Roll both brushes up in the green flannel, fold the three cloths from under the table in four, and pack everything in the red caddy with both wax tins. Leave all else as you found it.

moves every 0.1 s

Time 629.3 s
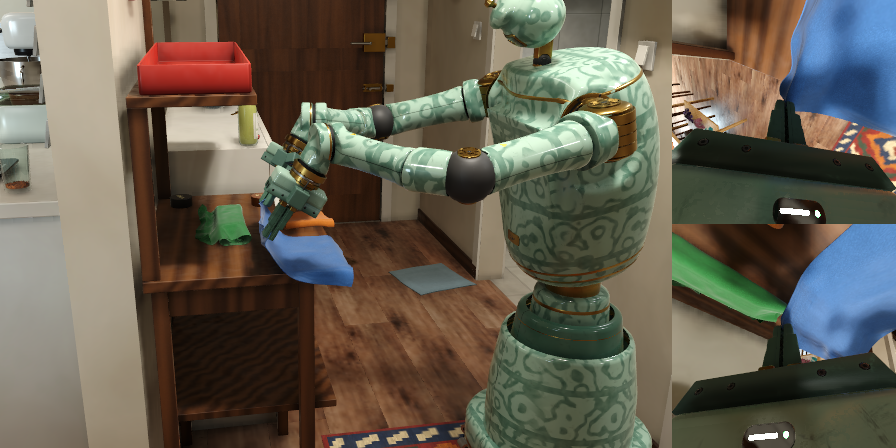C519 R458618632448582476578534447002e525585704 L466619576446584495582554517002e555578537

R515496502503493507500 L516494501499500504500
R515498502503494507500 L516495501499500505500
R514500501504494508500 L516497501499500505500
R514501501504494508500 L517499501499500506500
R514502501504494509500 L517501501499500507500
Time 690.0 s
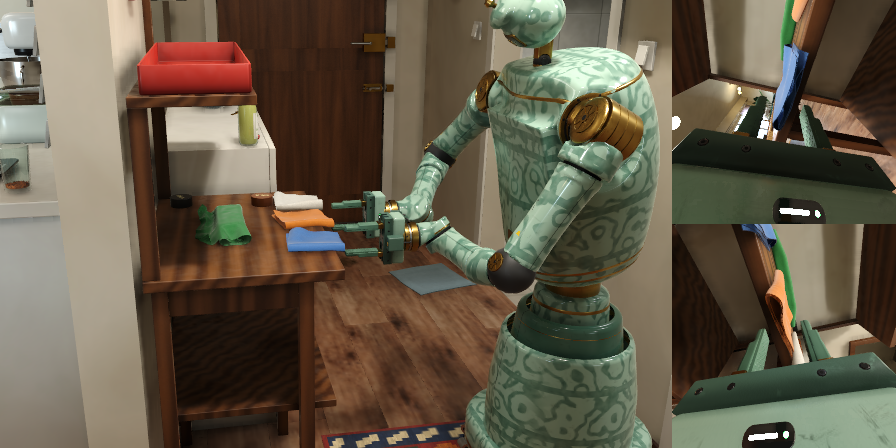C519 R495638672402500481500400500046e573616746 L504639626402500481500600500048e585633570

R494501498 L495501499
R495500498 L495501499
R495501499 L495501499
R495501499 L495501499
R495501499 L495501499
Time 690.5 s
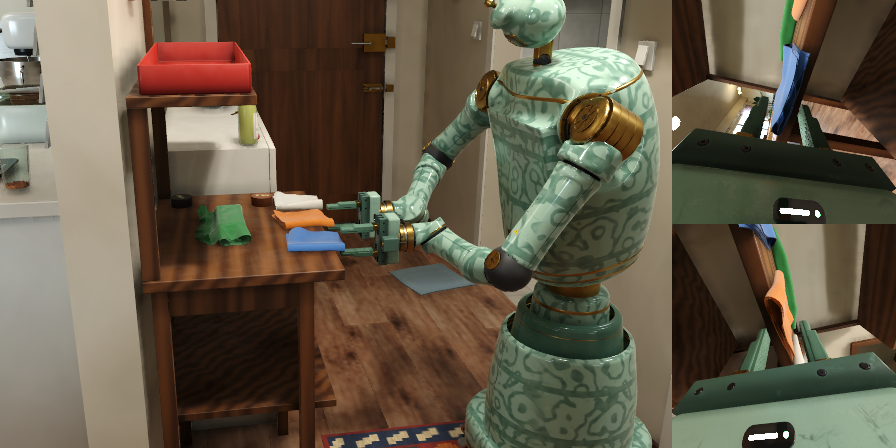C519 R492638671402500481500400500043e571616744 L501639626402500481500600500043e583632570

R495500499500499500497 L495501499500500500497
R494500499 L495501499
R494501499 L495501499
R495501498 L495501499
R495501498 L495501499
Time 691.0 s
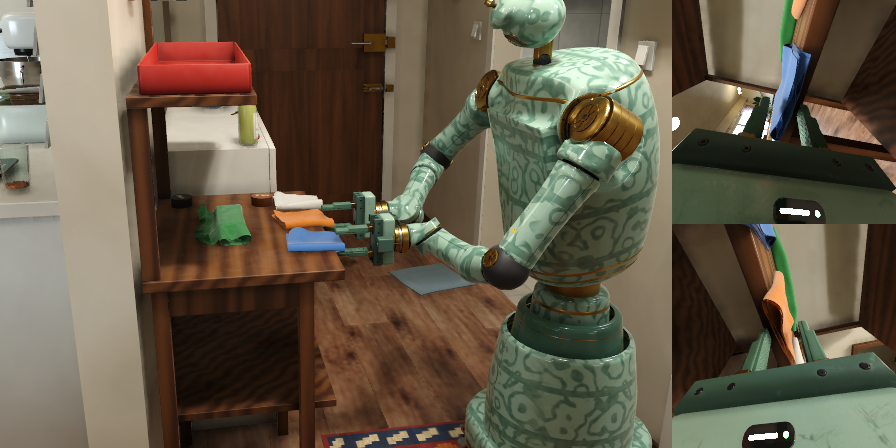C519 R488638670402500480500400500040e570616743 L498639625402500480500600500040e582632570

R495500499 L495501499
R496500499 L496501499
hold
R501501500 L502501500
hold
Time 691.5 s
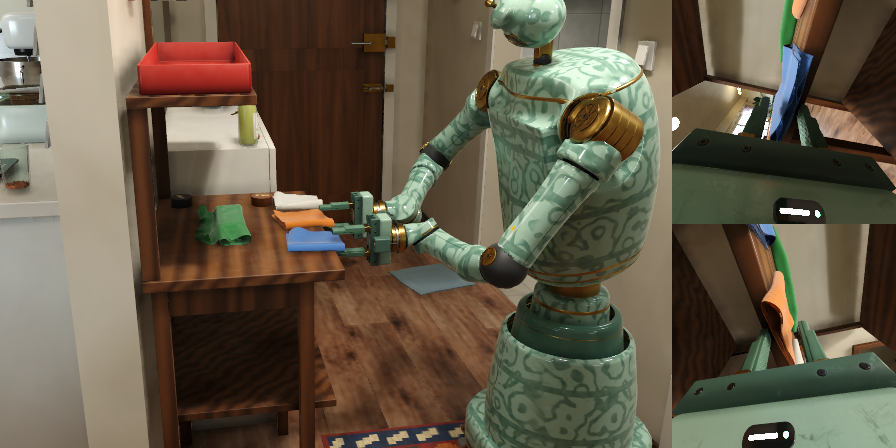C519 R487638670402500480500400500040e569616743 L497639625402500481500600500040e581631570

hold
R500500500
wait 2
R501500500500500500480 L500500500500501500480
R501500500500501500460 L500500500501501500460
L500500500
